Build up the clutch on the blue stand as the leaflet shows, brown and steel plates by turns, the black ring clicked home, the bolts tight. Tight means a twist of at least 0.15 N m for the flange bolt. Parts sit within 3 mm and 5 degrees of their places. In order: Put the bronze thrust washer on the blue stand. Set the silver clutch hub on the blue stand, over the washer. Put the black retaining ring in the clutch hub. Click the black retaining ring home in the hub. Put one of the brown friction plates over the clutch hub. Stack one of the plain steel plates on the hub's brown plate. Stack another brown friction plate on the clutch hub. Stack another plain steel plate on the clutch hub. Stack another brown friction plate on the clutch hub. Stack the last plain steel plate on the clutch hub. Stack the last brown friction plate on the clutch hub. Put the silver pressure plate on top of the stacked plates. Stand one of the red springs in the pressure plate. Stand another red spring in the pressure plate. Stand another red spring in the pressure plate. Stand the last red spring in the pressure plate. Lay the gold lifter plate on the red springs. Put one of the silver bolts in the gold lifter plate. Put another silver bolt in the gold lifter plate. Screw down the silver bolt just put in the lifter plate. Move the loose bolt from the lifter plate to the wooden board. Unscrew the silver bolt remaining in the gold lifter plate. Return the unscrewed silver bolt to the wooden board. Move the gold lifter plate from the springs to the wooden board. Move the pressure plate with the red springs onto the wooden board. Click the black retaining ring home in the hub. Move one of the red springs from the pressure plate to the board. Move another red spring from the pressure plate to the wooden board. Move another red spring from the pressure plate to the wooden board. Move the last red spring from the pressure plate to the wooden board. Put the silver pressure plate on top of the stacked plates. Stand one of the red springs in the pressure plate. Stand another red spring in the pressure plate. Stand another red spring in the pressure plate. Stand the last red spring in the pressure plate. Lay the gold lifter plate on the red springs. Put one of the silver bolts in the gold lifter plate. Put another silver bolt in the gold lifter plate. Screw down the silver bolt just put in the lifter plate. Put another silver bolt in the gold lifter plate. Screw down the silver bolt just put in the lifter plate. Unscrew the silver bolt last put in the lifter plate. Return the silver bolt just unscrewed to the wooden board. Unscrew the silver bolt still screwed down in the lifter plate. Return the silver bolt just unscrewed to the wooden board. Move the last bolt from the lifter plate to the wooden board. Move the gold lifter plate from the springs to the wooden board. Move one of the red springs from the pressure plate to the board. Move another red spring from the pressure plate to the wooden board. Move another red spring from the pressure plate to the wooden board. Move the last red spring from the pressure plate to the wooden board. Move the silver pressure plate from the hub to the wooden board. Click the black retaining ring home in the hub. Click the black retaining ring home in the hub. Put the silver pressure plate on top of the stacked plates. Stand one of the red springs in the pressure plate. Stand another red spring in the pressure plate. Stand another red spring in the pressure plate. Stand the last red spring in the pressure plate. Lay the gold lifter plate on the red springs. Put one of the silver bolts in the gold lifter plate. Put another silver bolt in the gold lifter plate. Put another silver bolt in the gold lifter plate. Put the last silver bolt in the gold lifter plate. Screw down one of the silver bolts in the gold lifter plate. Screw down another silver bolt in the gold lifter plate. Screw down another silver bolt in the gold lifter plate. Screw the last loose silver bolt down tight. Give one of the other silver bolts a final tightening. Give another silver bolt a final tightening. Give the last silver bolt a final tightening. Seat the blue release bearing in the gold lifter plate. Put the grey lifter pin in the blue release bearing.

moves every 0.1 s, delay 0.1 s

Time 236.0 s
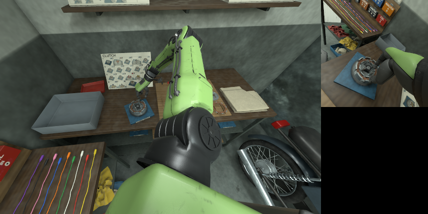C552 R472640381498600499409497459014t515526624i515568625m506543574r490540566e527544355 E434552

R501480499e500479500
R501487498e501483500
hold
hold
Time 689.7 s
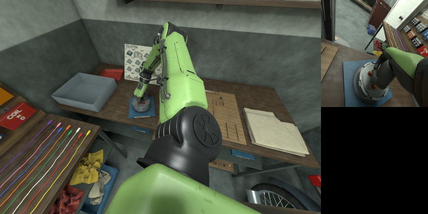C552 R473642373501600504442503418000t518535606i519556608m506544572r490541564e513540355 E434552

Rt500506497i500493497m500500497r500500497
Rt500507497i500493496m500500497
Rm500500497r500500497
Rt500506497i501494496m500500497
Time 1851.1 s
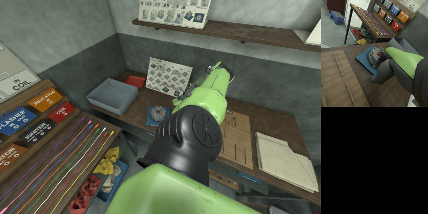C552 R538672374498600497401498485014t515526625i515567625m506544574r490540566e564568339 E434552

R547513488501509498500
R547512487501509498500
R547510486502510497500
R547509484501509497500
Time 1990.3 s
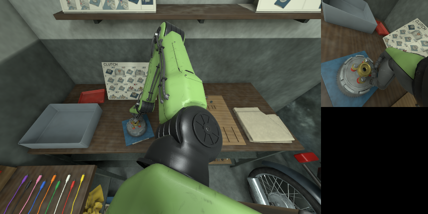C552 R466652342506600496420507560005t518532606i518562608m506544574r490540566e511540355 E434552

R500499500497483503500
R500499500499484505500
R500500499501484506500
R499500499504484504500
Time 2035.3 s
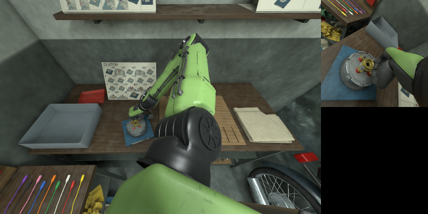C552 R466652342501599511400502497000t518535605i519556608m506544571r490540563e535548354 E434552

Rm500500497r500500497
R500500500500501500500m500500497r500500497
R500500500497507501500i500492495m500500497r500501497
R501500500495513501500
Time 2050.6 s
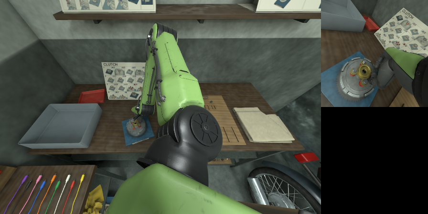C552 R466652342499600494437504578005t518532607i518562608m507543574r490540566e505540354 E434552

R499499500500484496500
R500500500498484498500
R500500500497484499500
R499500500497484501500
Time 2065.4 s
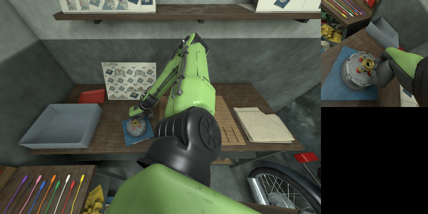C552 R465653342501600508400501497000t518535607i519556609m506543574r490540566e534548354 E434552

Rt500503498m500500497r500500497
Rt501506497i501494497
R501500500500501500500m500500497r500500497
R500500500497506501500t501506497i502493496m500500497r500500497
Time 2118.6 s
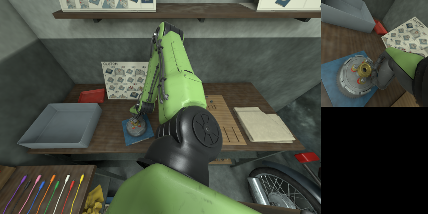C552 R466652342504600497427505568000t518535606i520555608m507545563r490543555e510540355 E434552

R502501500497515506500t501505497
R502501500495515507500
R502501500495514506500t501504498i501495498
R501501500496509504500t500502499i500498499
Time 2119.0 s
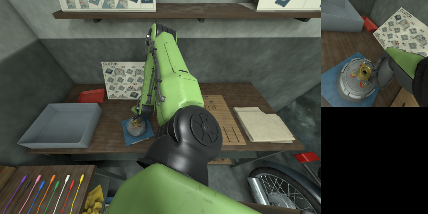C552 R466652342494600493444502583000t518535606i519555608m507545563r490543555e504540354 E434552

Rt500499500i500501500
Rt500498500i500502500
Rt500496501i500504500
Rt499498500
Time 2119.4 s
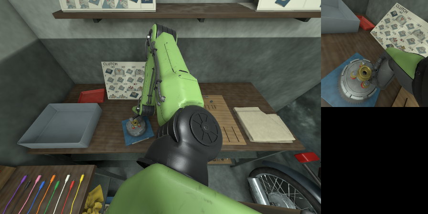C552 R466652342492599491448503585002t518534606i519557608m507545563r490543555e505540354 E434552

Ri499504500m500499504r500498504
Rm500499506r500497506
Rm500500506r500497507
Rm500500506r500499506
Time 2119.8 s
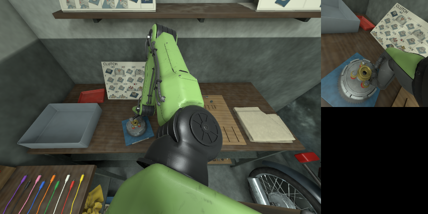C552 R466652342492599491448503585005t517532606i518561608m507544567r490541560e505540354 E434552

Rm500500505r500500504
Rm500499504r500500503
Rm499500502
R500499500501499500500
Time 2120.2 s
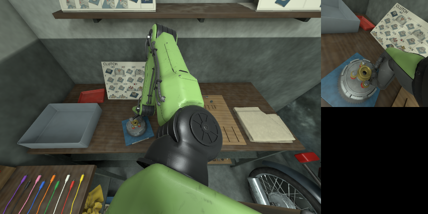C552 R466652342492599491448503585005t517532606i518562608m507544573r490540565e505540354 E434552

R500499499502496498500m500500501
R500500499503493497500m500500501
R499500499503492496500
R499500500504491496500
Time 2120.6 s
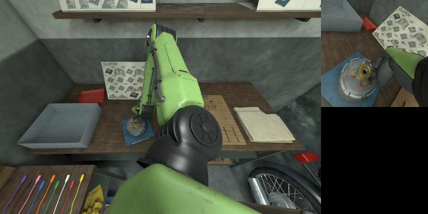C552 R466652342496600494442503582005t517532606i518562608m506544574r490540566e504540354 E434552

R499500500504488495500
R499500500503485494500
R500499500500483496500
R500499500498483498500
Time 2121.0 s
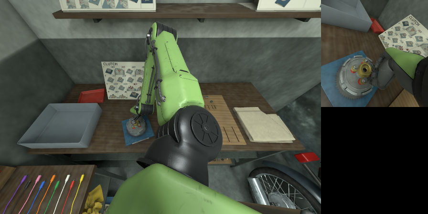C552 R466652342504600498428504569005t517532606i518562608m506544574r490540566e505539354 E434552

R500500500497483500500
R499501500497483502500
R499500500498483504500
R500500499500483505500
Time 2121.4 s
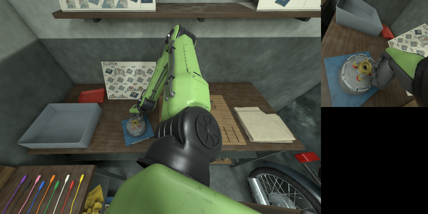C552 R466652342505600495413506548005t517532606i518562608m506544574r490540566e521542355 E434552

R500500499503483504500
R499500499506483503500
R499500499507484501500
R499500499507484499500
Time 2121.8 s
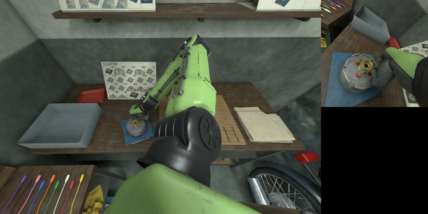C552 R466652342500600502403500524005t517532606i518562608m506544574r490540566e536549354 E434552

R499500499508483498500
R499500499507485498500
R500500499504491499500
hold
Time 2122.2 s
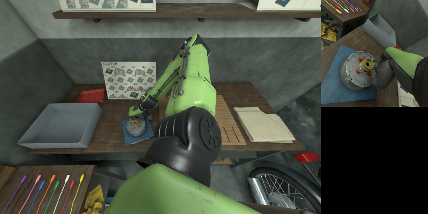C552 R465652342501599512400501502005t517532606i518562608m506544574r490540566e536549354 E434552

hold
Rt500504501i500495500
Ri501495500
Rt500504500i501494499
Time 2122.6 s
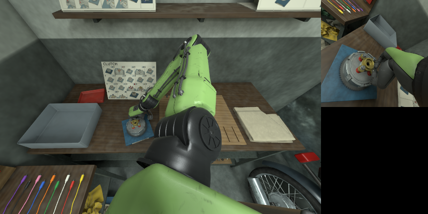C552 R465652342501599512400501501003t517534606i518560608m506544574r490540566e536549354 E434552

Ri501494500
Rt500497500i500495500
Rt500499499i500498499
Rt501503497i501496496m500500498r500500498
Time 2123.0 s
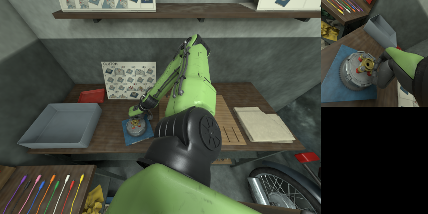C552 R465652342501599512400501501000t517534607i519555609m506544574r490540566e536549354 E434552

Rt501505497i501496496m500500497r500500497
Rt501506497i501494496m500500497
Ri501493496m500500497r500500497
Rt501507497i502492496m500500497r500500497
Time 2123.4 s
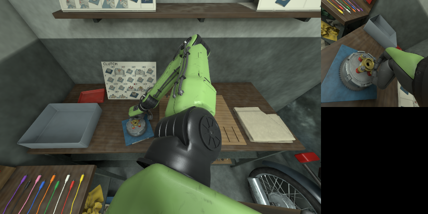C552 R466652342501599512400501501000t517535606i519556608m506544571r490540563e536549354 E434552

Rm500500497
R500500500500501500500m500500497r500500497
R500500500497506501500m500500497
R500500500494513501500
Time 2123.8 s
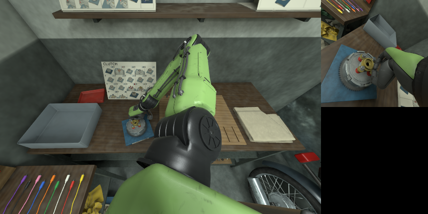C552 R465652342501599512400501503000t518535606i520555608m506544568r490540559e536549354 E434552

R501500500493516502500i500492495m500500497r500501498
R501500500493516502500
R501500500493517501500
R501500501493517499500m500501498r500501499
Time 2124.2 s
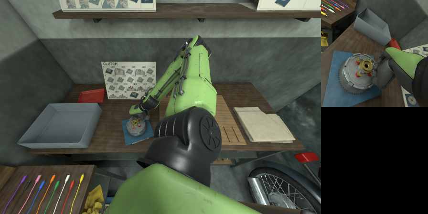C552 R466652342500600501403500526000t517535606i519556608m506544564r490541557e537550353 E434552

R501500500496517496500
R501500500499517495500
R501500500501517496500r499501499
R501500499502517497500
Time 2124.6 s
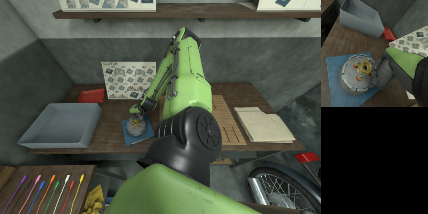C552 R466652342504600495413506549000t518535606i519556608m506545563r490542556e526544355 E434552

R501500499503517499500
R501500499503516501500
R501500499501516504500
R502500499499515505500
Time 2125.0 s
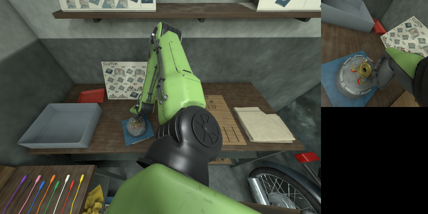C552 R466652342503600498428504570000t518535606i519556608m506545563r489543556e509539355 E434552

R502500499499509504500
R501500499500503501500
hold
R501500499500500500500
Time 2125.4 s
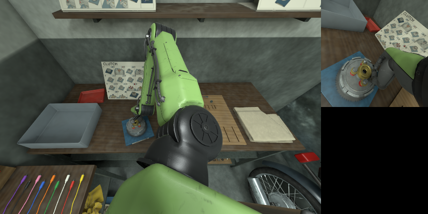C552 R466652342499600497437502577000t518535606i519556608m506545563r489543556e504540354 E434552

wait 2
Rt500506497i501494497
Rt500502499i500498499
Rt500499500i500501500
Rt500497500i500502500
Rt500496500i500504500
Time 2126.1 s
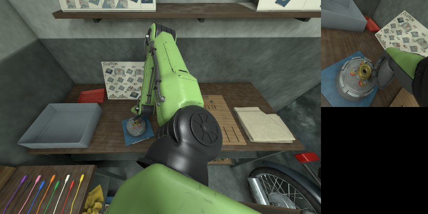C552 R466652342499600497437502578000t518535606i518557608m506545563r489543556e504540354 E434552

Rt500498500
Ri499503500m500500501r500500501
Ri499502500m500499505r500498505
Rm500498507r501499505
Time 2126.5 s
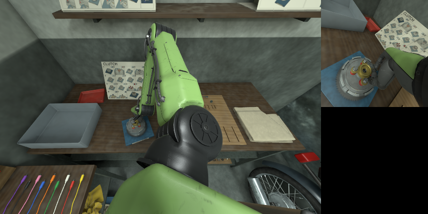C552 R466652342499600497437502578005t518533606i518560608m506545563r489543556e504540354 E434552

Rm500498508r501499505
Rm500500506r500499505
Rm500500502r500499505
Rm500500502
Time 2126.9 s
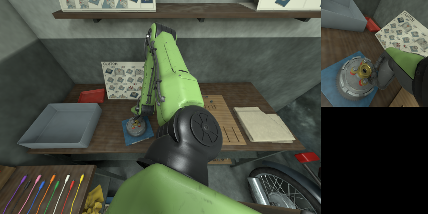C552 R466652342499600497437502578004t518533606i518562608m506543572r490541563e504540354 E434552

R499500500500499500500m500501502
R499500500501493497500m500501502r500500501
R499500500501486495500
R499499501499483496500
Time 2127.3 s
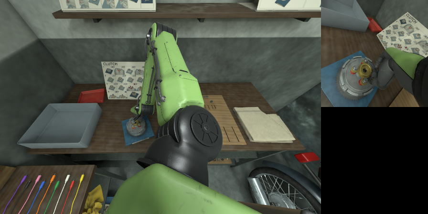C552 R466652342502600497431503573005t518533606i518562608m506543574r490540566e505540354 E434552

R499499501498482498500
R500500500497482500500
R500500500497483503500
R499500500499483505500
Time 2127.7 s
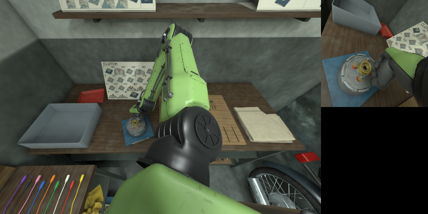C552 R466652342505600495415507552005t518533606i518562608m506544574r490540566e518541355 E434552

R499500500502482505500
R499500499504482503500
R499499499506483501500
R499499499508483500500
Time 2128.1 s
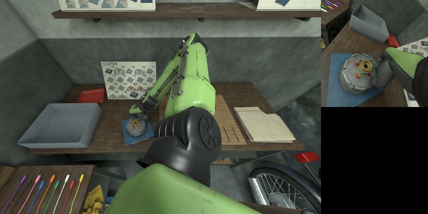C552 R465652342501600500404501528005t518533606i518562608m506544574r490540566e534548354 E434552

R499500499508483499500
R500501499508483498500
R500500499507485498500
R500500499504491498500
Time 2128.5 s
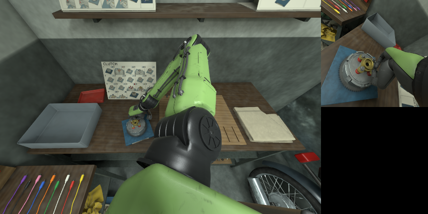C552 R465652342501599512400501503005t518533606i518562608m506544574r490540566e536549354 E434552

hold
hold
R499500500500500500500t500504500i501495499
Ri501494499
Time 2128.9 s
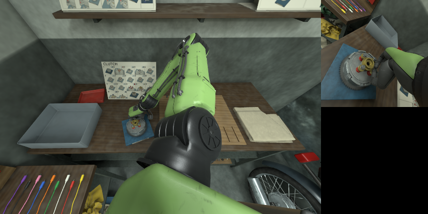C552 R465652342502599514400502498005t518533606i518561608m506544574r490540566e534548354 E434552

hold
Rt500498500i500495500
Rt500498500i500499500
Rt501502498i501497498m500500499r500500499
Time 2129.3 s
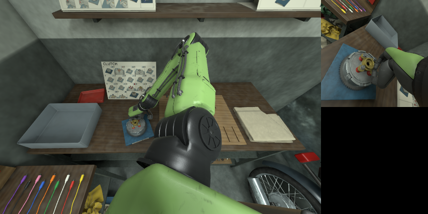C552 R465652342502599514400502497000t517534606i519556608m506544574r490540566e534548354 E434552

Rt501506497i501495496m500500497r500500497
Rt501508497i501493496
Rm500500497r500500497
Rm500500497r500500497
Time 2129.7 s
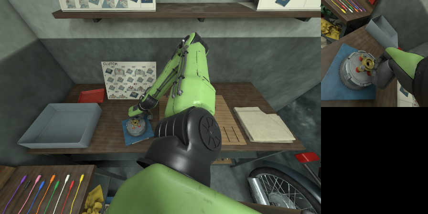C552 R465652342502599514400502497000t518535606i519556608m506544571r490540563e534548354 E434552

R500500500500501501500m500500497
R501500500497506501500m500500497r500500497
R501500500494512502500m500500497r500501497
R501500501493515502500
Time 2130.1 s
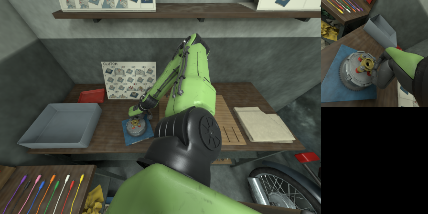C552 R465652342501599511400501503000t518535606i519556608m507544568r490540560e535549354 E434552

R501500500493516502500i502492495m500500497r500501497
R501500500493516501500
R500500500493515501500
R500500500494515499500m500501498r500501499
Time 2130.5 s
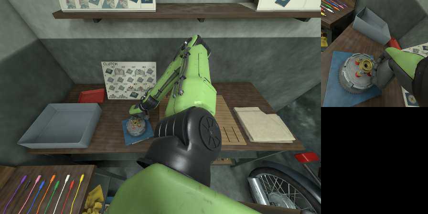C552 R466652342500600500404500527000t518535606i519556608m507544564r490542557e536549353 E434552

R501500500496515497500
R500500500499516495500
R500500499500515495500
R499500499501509497500
